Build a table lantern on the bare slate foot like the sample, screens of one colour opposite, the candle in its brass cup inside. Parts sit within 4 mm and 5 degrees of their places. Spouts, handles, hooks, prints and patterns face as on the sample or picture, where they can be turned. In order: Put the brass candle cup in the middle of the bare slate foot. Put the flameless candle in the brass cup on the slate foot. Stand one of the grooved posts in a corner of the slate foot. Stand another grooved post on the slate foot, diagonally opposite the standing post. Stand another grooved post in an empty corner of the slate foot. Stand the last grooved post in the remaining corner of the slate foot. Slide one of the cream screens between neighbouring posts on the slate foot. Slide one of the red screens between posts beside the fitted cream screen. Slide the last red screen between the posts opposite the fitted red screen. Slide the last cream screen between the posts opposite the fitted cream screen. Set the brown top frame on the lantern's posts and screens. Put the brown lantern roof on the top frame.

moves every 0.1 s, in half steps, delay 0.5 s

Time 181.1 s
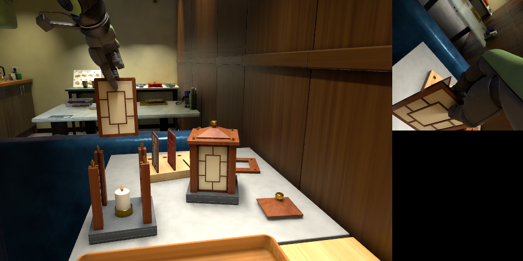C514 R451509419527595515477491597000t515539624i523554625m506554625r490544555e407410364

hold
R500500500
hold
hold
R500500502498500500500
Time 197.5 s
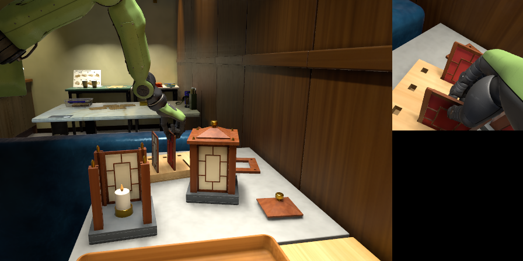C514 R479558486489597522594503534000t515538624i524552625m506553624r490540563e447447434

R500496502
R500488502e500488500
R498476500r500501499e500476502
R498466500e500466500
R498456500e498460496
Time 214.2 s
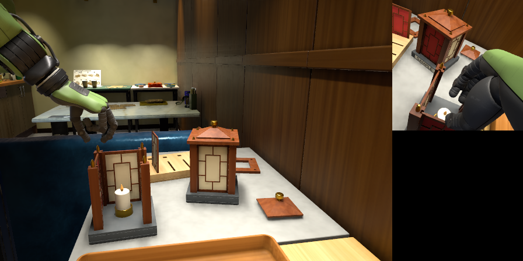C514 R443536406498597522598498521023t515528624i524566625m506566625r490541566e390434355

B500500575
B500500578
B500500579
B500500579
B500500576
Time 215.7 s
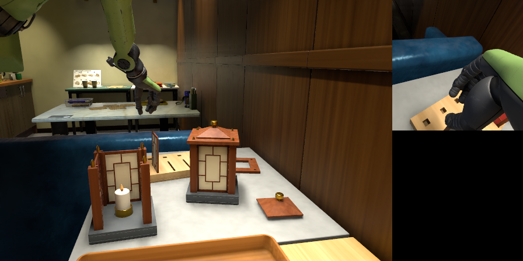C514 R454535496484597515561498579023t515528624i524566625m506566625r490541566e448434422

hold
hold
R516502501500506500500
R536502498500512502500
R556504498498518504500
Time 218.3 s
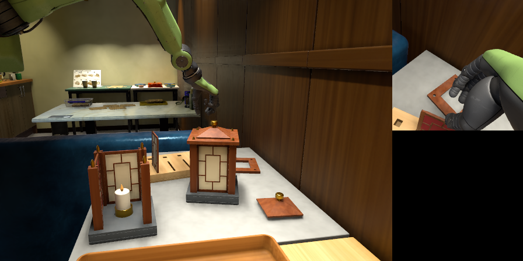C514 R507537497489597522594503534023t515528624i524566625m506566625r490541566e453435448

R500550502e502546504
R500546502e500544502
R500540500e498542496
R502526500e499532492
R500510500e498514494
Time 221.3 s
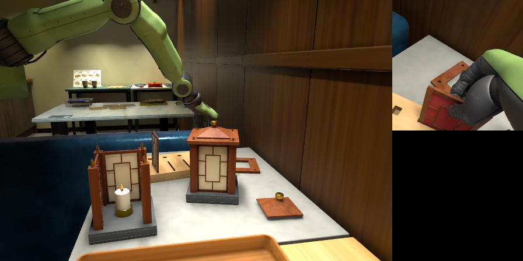C514 R507558497489597522594503534000t515540624i523555625m505555625r490541562e453456447

R500482500e500480502
R498470500t501515494r500501498e500468502
R498460500e500460500
R498450500e498454496
R498444500e499450492
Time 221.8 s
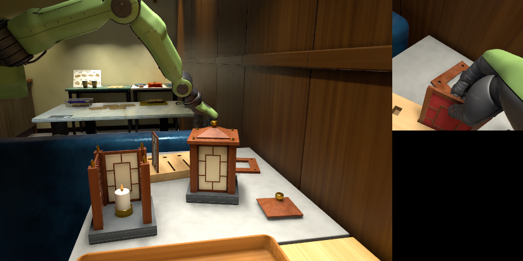C514 R507557497489597522594503534000t515540624i523555625m506555625r490541558e453455447

R500446500e498452494
R500452500498502500500e500454498
R500452500e500456498
R498452500e500454498
R498454500e500456500
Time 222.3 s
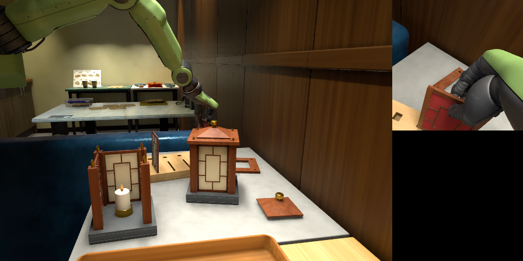C514 R507546497489597522594503535000t515540624i523555625m506555625r490542556e453444446

R498454500e500456500
R498450500e500454498
R498452500e500454498
R498452500e500454498
R500454500e500456502
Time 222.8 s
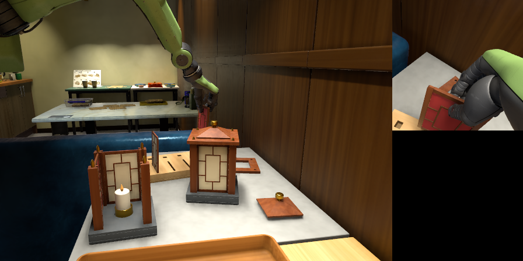C514 R507534497489597523594503535000t515540624i523555625m506555625r490542556e453432446

R500452500e500454500
R498452500e500454498
R498452500e500454500
R498454500e500456500
R500458500e502458504
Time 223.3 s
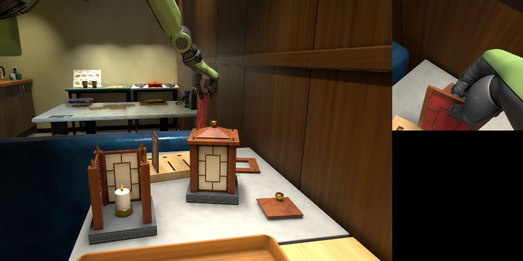C514 R507521497489597523594503535000t515540624i523555625m506555625r490542556e453419446

R498468500e501462508
R500480502e502476506
R500492502e500492502
hold
hold
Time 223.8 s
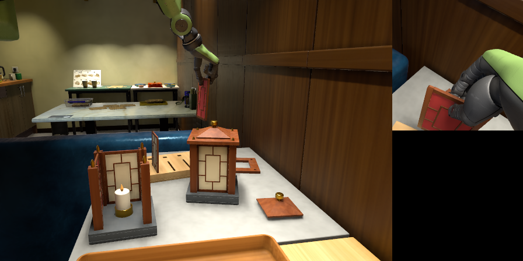C514 R507509497489597522594503534000t515540624i523555625m506555625r490542556e453407447

R488496499500494500500
R472496500498488500500
R456494499498482500500
R446492498500476498500
R436492498500472498500
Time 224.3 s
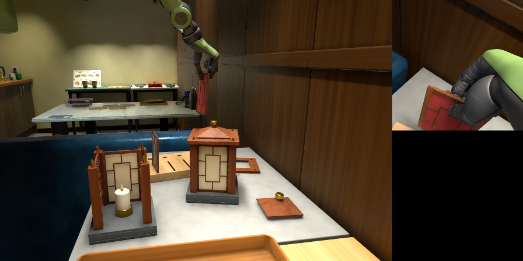C514 R507507497489597522594503534000t515540624i523555625m506555625r490542556e453404447

R430492497502468498500
R428492497504466498500
R430492499506468496500t500514495i499491497r500501500
R440494500506474496500
R454496501506480496500
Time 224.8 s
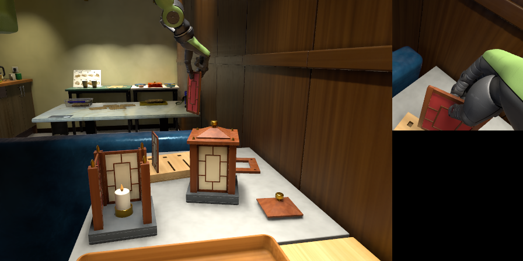C514 R495505496486597519586502550000t515540624i523555625m506555625r490542556e452402439

R468498502504484498500
R478498502502490498500
R488498501502496500500
hold
R500500500
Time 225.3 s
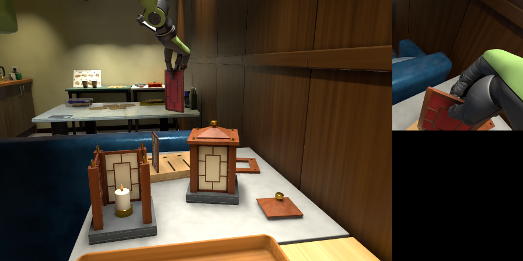C514 R479504496485597520570496571000t514539624i524554625m506555625r490543556e449405424

hold
hold
B500500493
B500500481
B500500466
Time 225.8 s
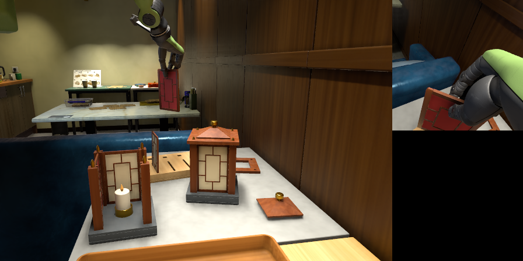C514 R476503496484597520567495574000t514539624i524554625m506555625r490543556e448406421

R500500496t502515495i498493497 B500500453
B500500442
R500500498 B500500434
R500500500 B500500428
B500500426
B500500425
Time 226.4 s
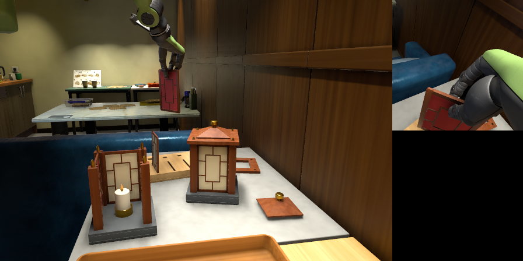C514 R477504486486597521572495569000t514539624i524554625m506555625r490543556e444406411

B500500427
B500500431
B500500439
B500500449
B500500461
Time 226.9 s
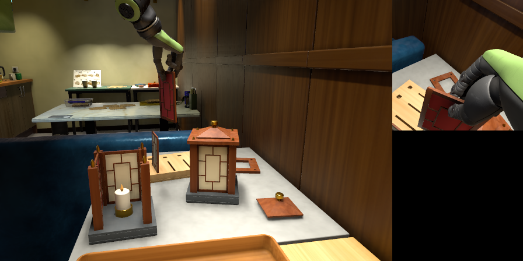C514 R478504447492597524587495549000t514540624i523554625m506555625r490543556e426406383

B500500474
R502500504 B500500488
R502498504
R502498504
hold
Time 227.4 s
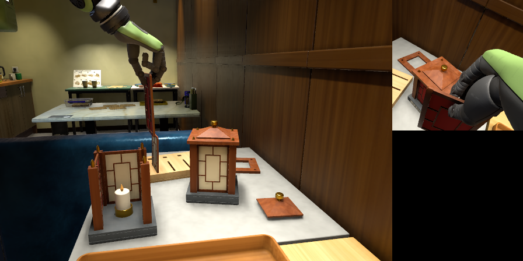C514 R470504414497597526596495528000t514540624i523554625m506555625r490543556e406406364

hold
hold
hold
R500508500e500508500
R500520502e500522500
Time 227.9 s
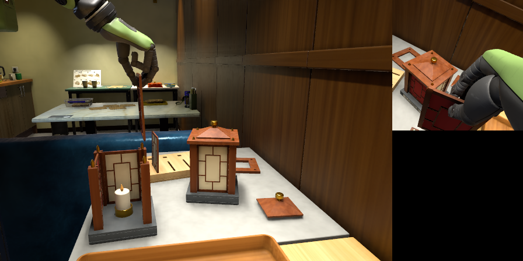C514 R468503410498597526597495524000t514540624i523554625m506555625r490543556e404406363

R500532502e500532500
R502532500e500532500
R502520500e500520500
hold
hold
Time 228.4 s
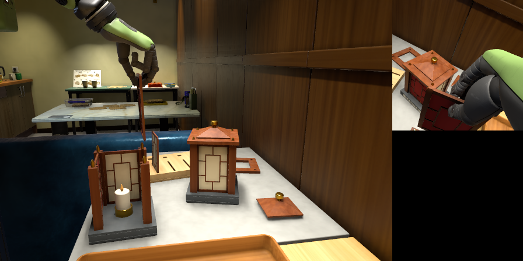C514 R468505410498597526597495525000t514540624i523554625m506555625r490543556e404408363

hold
hold
Rt501515494i498492496m500493497
R500504498500502502500
R500506498500506502500
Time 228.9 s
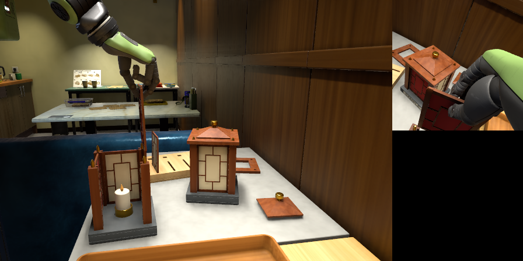C514 R468510410498597526597495525000t514540624i523554625m506555625r490543556e404412363

R500506500500506502500
R500504500500504502500
hold
R500500500
hold
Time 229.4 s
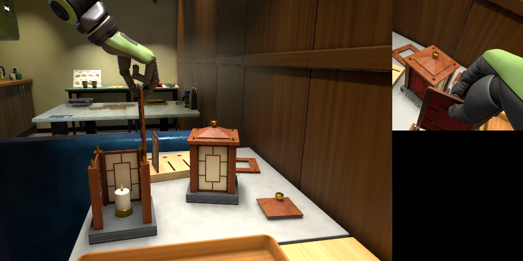C514 R468511410498597526597496524000t514540624i523555625m506555625r490543556e404412363

hold
R500502502496502500500
R500504504492504497500
R500504504
R500504504494502500500
hold
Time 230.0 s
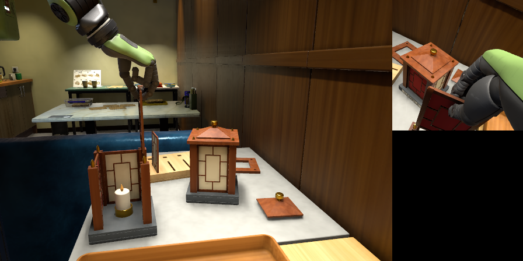C514 R468511409497597526598497521000t514540624i523555625m507555625r490543556e405412363

hold
hold
hold
R500506500e498508498
R500518500e498520498
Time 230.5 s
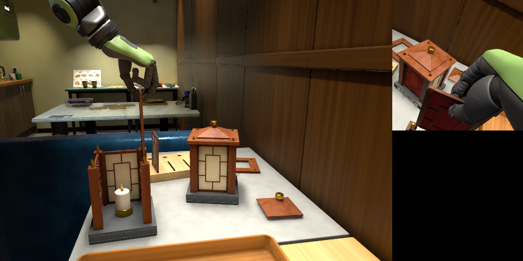C514 R468512410499598521598497519000t514540624i523555625m507555625r490543556e407410366

R500522500e498524498
R500514500e500514500
Re500504500
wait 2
Rt502514495i499492497m499492496
hold
